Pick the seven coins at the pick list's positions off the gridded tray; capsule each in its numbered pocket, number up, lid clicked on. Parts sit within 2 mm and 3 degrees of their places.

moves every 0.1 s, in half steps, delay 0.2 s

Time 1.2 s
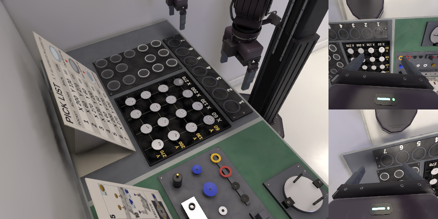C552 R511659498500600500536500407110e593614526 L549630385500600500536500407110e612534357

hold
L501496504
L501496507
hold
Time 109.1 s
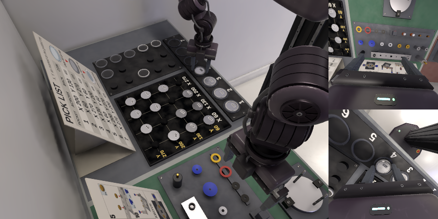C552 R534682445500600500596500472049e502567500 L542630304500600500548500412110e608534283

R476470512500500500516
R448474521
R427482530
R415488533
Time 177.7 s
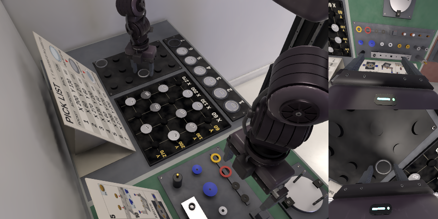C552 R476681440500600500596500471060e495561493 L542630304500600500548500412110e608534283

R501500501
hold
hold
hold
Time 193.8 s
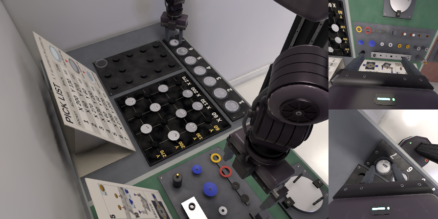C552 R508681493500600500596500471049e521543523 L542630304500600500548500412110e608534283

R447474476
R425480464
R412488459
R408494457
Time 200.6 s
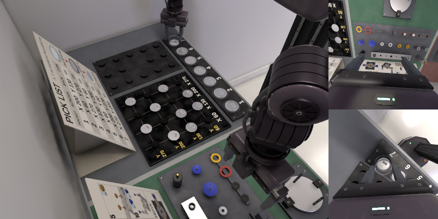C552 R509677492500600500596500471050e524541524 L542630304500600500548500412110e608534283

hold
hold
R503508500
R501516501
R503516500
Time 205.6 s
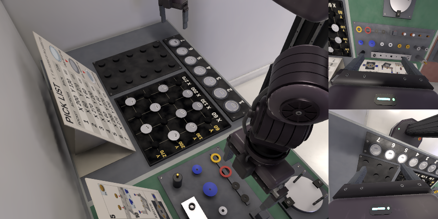C552 R508654483506599490580489441100e539531529 L542630304500600500548500412110e608535283

hold
hold
hold
hold
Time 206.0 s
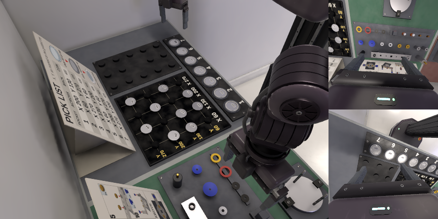C552 R508654483506599490580489441100e539531529 L542630304500600500548500412110e608535283

done
